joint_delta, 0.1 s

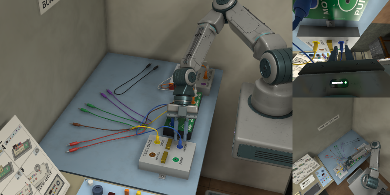R joints 60 79 62 137 -73 28 -45, 358 126 72, -10 64 -76, -99 -16 0, 22. Torso joints 607. Base. Camera 215 1172 1008, 21 -78 -58, -96 -26 1

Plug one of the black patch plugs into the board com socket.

R541465566514556556485500 B500500500
